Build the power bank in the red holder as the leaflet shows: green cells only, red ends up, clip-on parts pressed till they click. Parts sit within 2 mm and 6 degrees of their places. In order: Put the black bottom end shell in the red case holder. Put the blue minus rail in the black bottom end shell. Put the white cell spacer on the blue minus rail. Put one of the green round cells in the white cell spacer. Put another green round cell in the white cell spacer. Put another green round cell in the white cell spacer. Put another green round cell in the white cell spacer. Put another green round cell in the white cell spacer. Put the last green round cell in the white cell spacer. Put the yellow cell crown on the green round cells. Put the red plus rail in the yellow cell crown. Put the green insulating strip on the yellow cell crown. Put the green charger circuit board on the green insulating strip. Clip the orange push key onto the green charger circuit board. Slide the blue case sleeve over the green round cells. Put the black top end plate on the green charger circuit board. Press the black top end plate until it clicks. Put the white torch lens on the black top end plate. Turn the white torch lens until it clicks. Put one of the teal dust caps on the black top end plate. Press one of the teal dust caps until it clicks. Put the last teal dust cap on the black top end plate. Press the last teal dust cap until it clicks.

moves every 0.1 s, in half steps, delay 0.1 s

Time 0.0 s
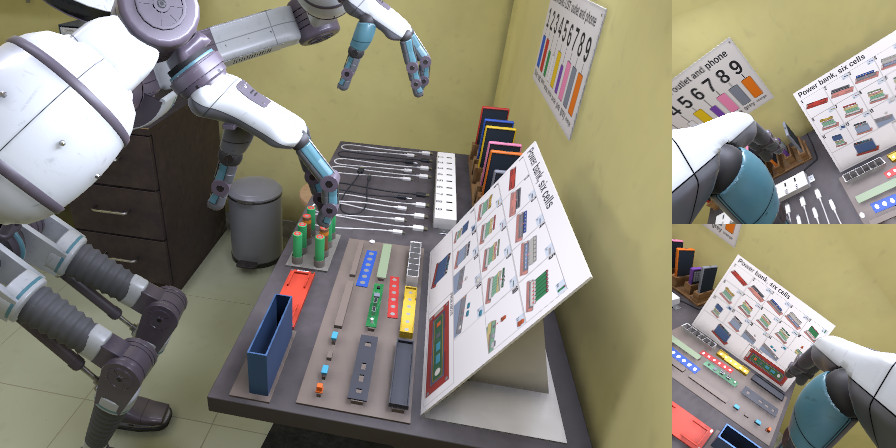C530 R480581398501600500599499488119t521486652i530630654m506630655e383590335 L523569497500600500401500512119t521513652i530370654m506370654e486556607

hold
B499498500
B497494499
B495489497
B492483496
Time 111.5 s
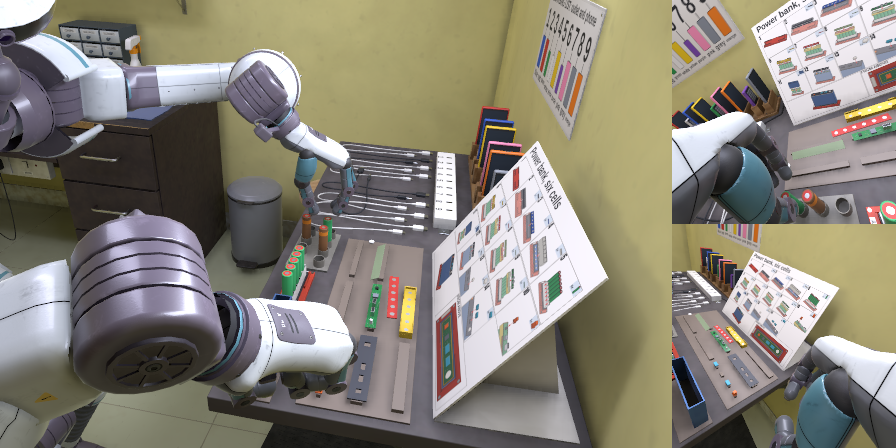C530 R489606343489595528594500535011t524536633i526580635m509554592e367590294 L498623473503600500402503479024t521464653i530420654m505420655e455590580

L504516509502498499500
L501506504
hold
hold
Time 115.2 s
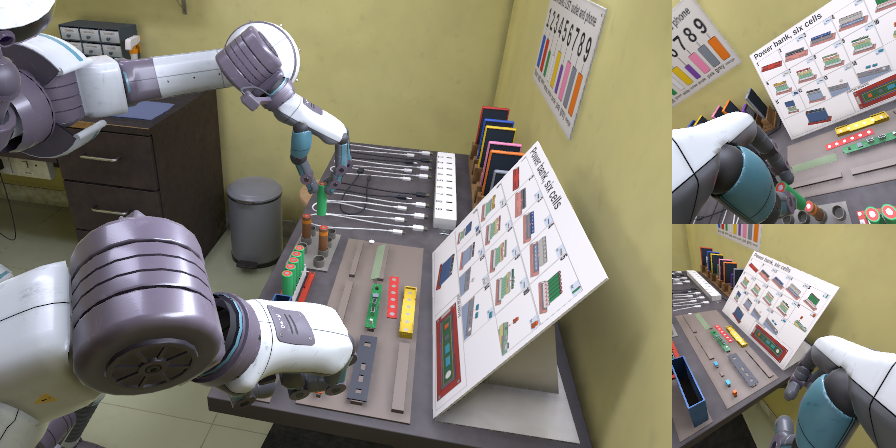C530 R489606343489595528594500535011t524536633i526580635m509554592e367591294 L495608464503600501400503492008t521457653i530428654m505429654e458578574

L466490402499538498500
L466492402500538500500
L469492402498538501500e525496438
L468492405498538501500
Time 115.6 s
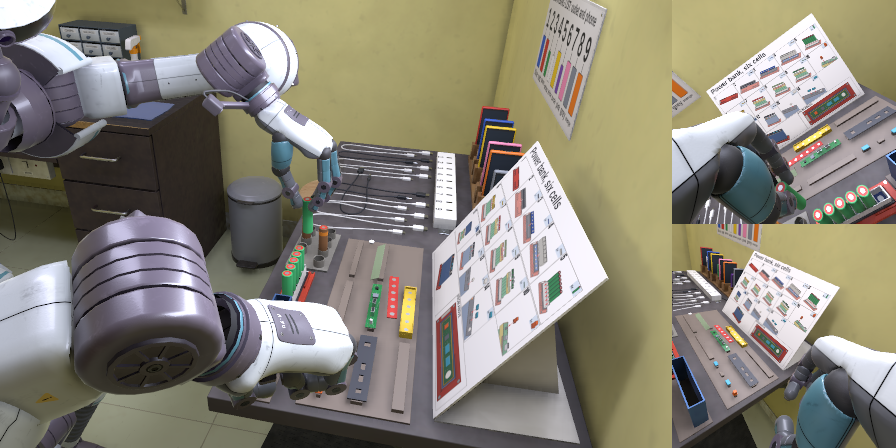C530 R489606343489595528594501535011t524536633i526580635m509554592e367591294 L488606444504600501402504520008t522457653i529428654m505429654e464577562

L470494411497538500500
L473500419497538500500
L479518439497528500500e513530459
L486540459498516501500e509540472
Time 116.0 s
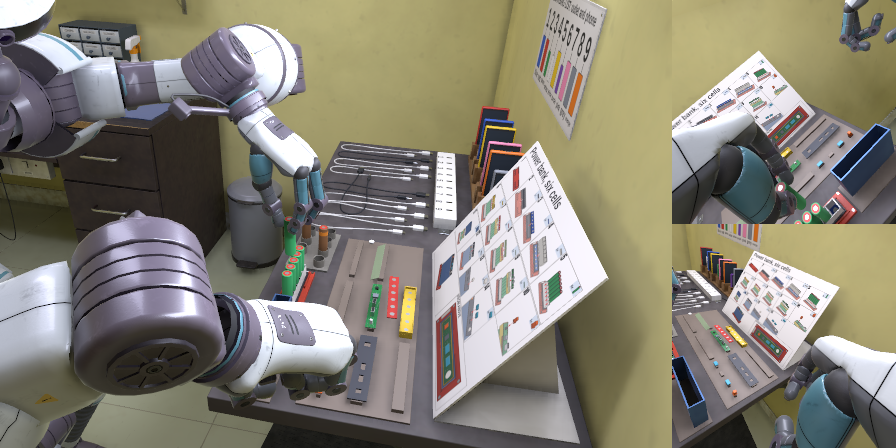C530 R489606343489595528594501535011t524536633i526580635m509554592e367590294 L482605425504600500411504546008t522457653i529428654m505429654e469578550

L495564482
L500570497
L501564504
L499548506
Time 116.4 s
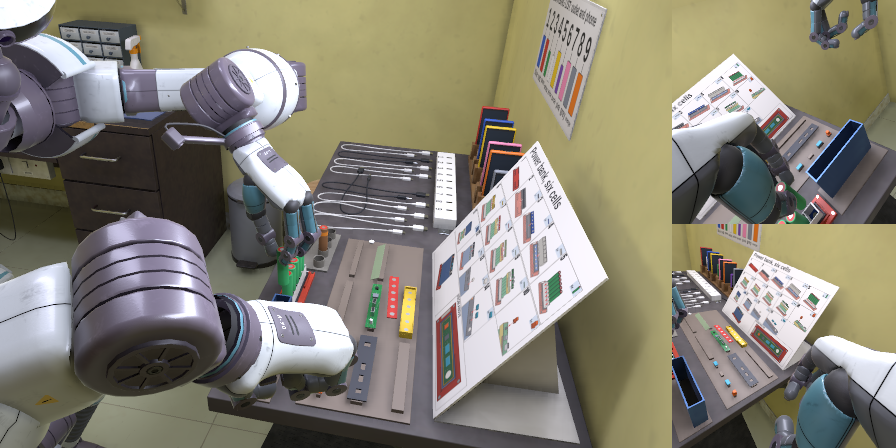C530 R489606343489595528594500535011t524536633i526580635m509554592e367591294 L481617420503600500415503552008t522457653i529428654m505429654e470587547

L500528503
hold
hold
hold
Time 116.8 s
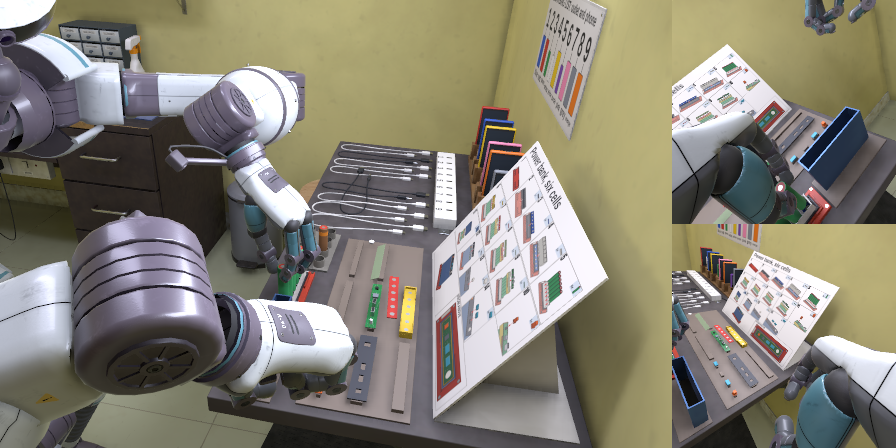C530 R489606343489595528594500535011t524536633i526580635m509554592e367591294 L480623420504600499415504552008t522457653i529428654m505429654e470591548

L501502502498500501500
L503504500498500504500
L503506500
L503504500500500503500
L501502502500500503500
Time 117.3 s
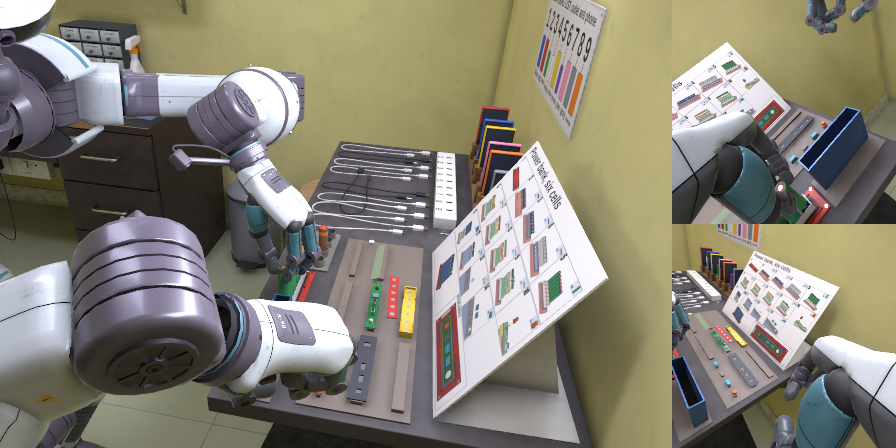C530 R489606343489595528594500535011t524536633i526580635m509554592e367591294 L481624421502600498414503552008t522457653i529428654m505429654e469592549

L500500500e500494503
hold
hold
hold
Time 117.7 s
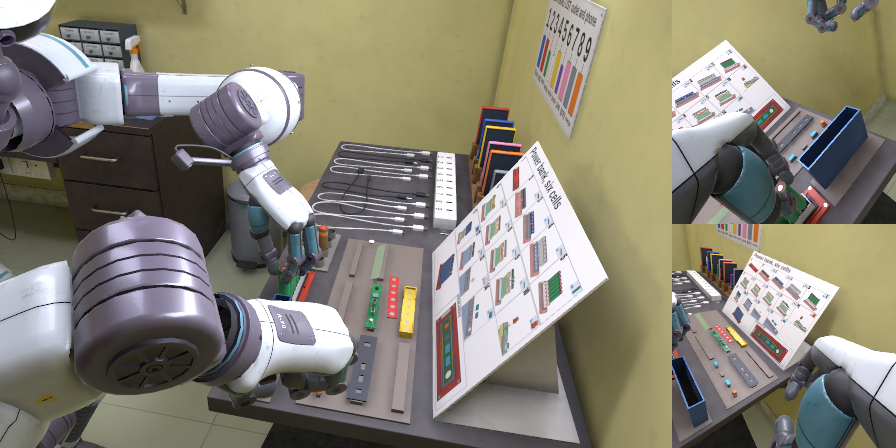C530 R489606343489595528594500535011t524536633i526580635m509554592e367590294 L481624421501600498414502552008t522457653i529428654m505429654e469591549

L500502500
L500506500
L500508500
hold
hold
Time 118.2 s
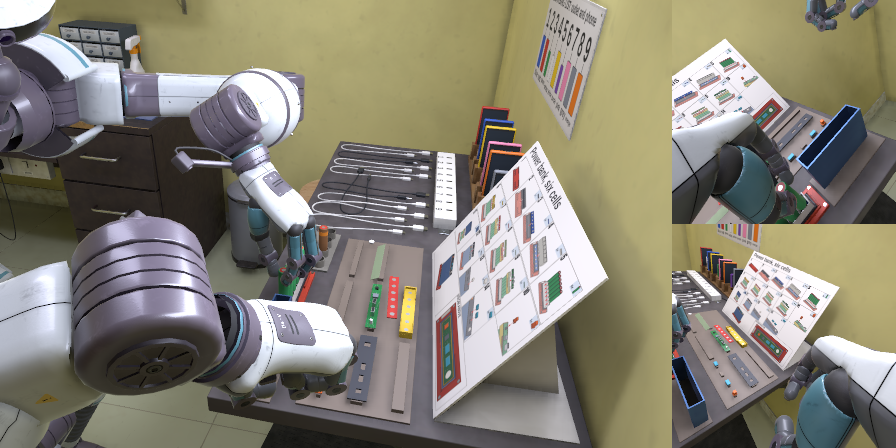C530 R489606343489595528594500535011t524536633i526580635m509554592e367591294 L481625421501600498414502552008t522457653i529428654m505429654e469592549

hold
L500510500
L500520500
L500526500498500501500
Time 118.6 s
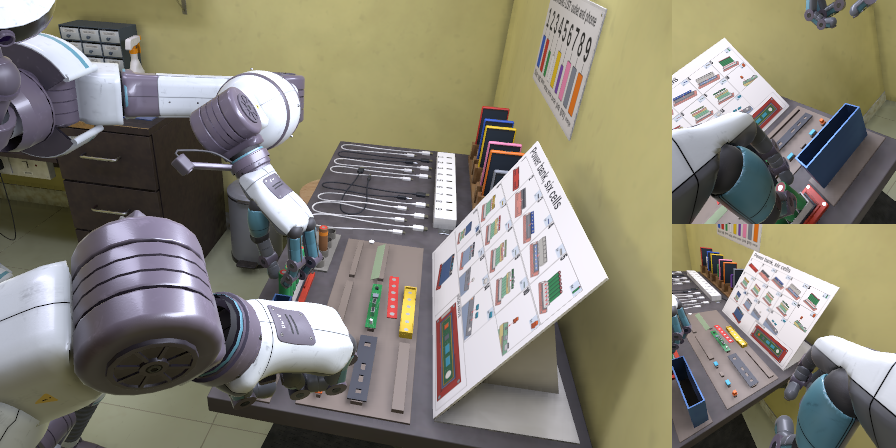C530 R489606343489595528594500535011t524536633i526580635m509554592e367590294 L481627421501600498414502552008t522457653i529428654m505429654e469593549

L501520502
L501512502
hold
hold
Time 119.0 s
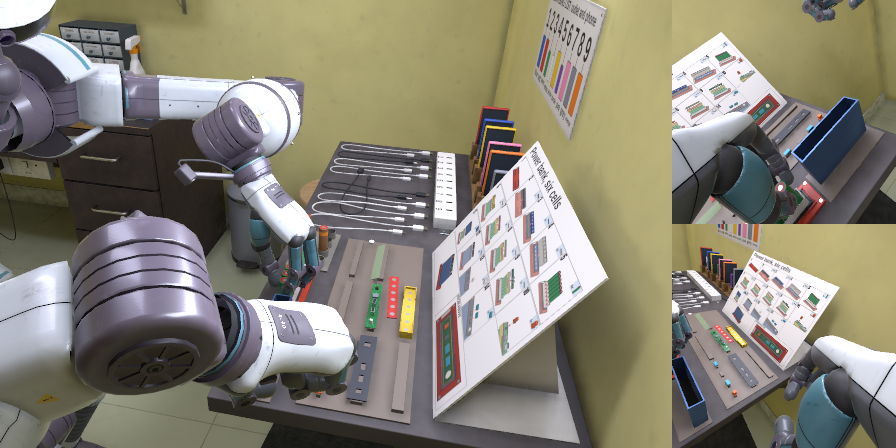C530 R489606343489595528594500535011t524536633i526580635m509554592e367591294 L481630421500600497414502552008t522457653i529428654m505429654e469596550

L500502500t501495499i500504499m500501500
Lt500499500i500501500m500501500
Lt500501500i500499500m500499500
hold
Lt500501500i500499500m500498500
Li500499500m500498500
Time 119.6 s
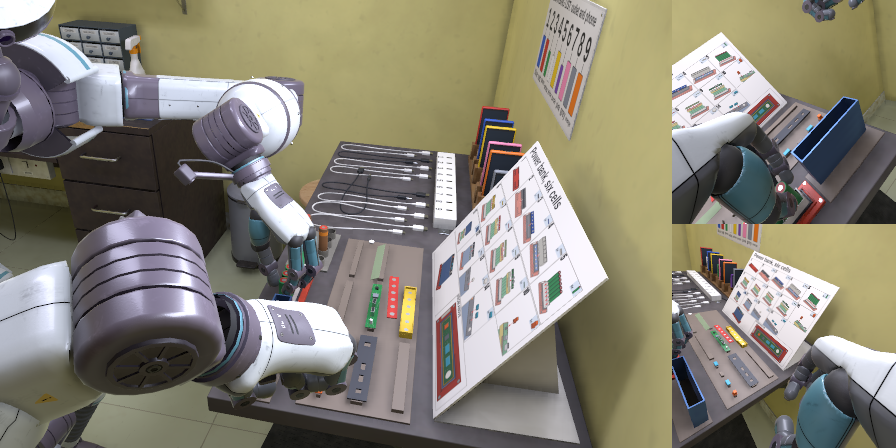C530 R489606343489595528594500535011t524536633i526580635m509554592e367591294 L481630421500600497414502552011t521459653i530426655m505428654e468596550

Lt500504500i500496500m500495500
Li500496500m500497500
Lt500502500m500497500
Lm500498500
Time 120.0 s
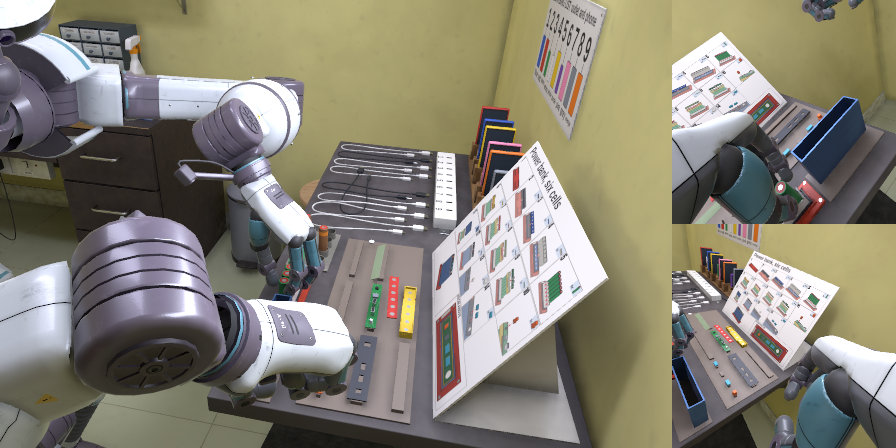C530 R489606343489595528594500535011t524536633i526580635m509554592e367591294 L481631421500600497414502552019t521462653i530422655m505424654e468596550

Lm500498500
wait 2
L500478500t500501500
L506456501t500502500i500498500m501498500e503470498
L533452506500494500500t500505500i500495500m501495500
